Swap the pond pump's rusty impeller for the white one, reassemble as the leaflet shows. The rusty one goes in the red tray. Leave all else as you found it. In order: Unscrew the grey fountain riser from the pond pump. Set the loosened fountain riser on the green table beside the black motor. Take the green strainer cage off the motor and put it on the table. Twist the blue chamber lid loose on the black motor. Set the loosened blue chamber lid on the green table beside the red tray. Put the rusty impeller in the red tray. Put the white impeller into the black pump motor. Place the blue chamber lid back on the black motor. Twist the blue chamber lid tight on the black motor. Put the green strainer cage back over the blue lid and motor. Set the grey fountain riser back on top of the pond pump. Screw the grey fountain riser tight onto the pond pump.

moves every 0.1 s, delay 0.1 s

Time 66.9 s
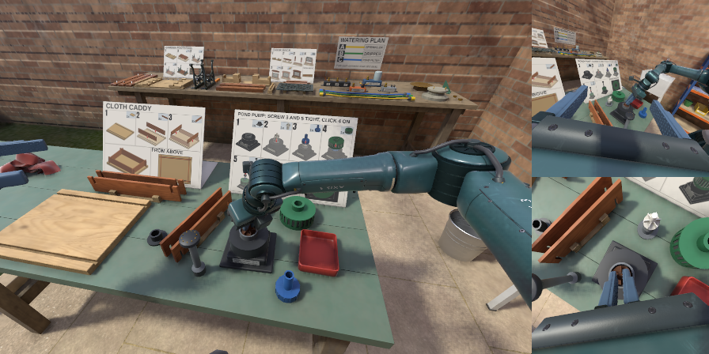C536 R490614349479592533584500554010e575554320 L405556333588507546546498411110e378583243

R501464500
R511466499500503500500
R523472499500507500500
R537487498500509500500e529491490
R547501497500509500500e538497485
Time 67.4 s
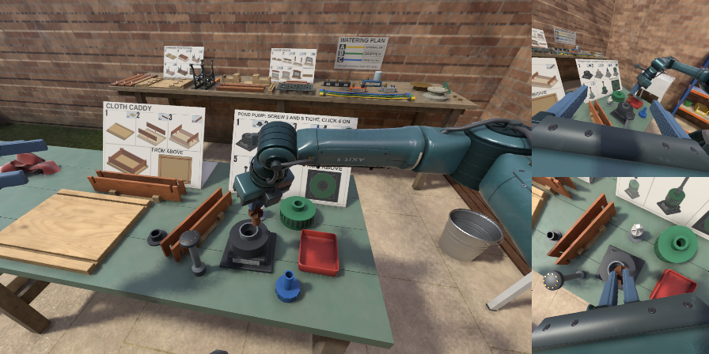C536 R500598348481592535589500547010e584545318 L405556333588507546546498411110e379584243

R552508497500509500500e543502480
R552509496500510500500e540505478
R551510496500510499500e540505475
R549512497500509499500e536503474
R542521497500509499500
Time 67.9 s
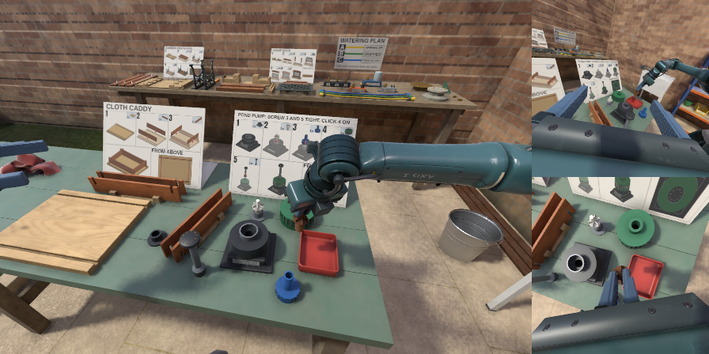C536 R528603346488591539595500530010e607547305 L405556333588507546546498411110e379584243

R531529498500508500500
R518529499500506500500
R507521500500504500500
R501511500
R500503500500501500500
